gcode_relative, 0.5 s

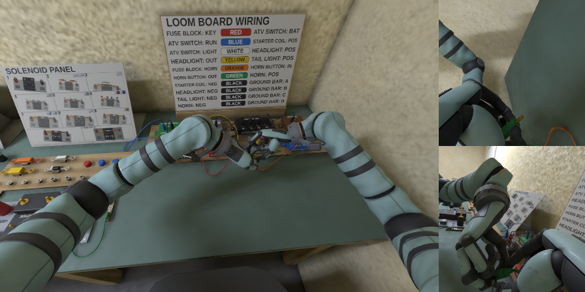R 443 -143 136, -30 56 -77, 62 73 29, 12, tips 13 22 104, 13 57 105, 5 36 62. L 441 -133 114, 46 -54 -71, 76 64 0, 0, tips 15 -29 90, 16 -47 91, 6 -37 53. Base. Head -5 43. Camera 121 -8 546, 66 -6 -75, -9 -100 1

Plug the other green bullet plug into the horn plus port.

T1 G91 G1 X0.0 Y5.5 Z-0.6 A0.0 B0.0 C0.0 S4.8
T1 M100 (thumb) -0.3 4.7 0.0
T1 M100 (index) 0.8 -5.2 0.2
T2 G91 G1 X0.0 Y0.0 Z0.0 A0.0 B0.0 C0.0 S0.0
